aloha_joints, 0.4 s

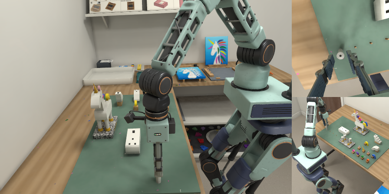R joints -34 43 7 93 -7 44 44, 444 339 82, 0 0 -100, 1 -100 0, 39. Torso joints 378. Base. Camera 453 825 547, 3 -91 -42, -100 -2 -4
[-0.593, 0.757, 0.130, 1.629, -0.130, 0.771, 0.769, 0.28, 0.378, 0.000, 0.000, 0.000]

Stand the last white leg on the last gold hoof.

[-0.596, 0.798, 0.123, 1.636, -0.134, 0.718, 0.771, 0.28, 0.378, 0.000, 0.000, 0.000]
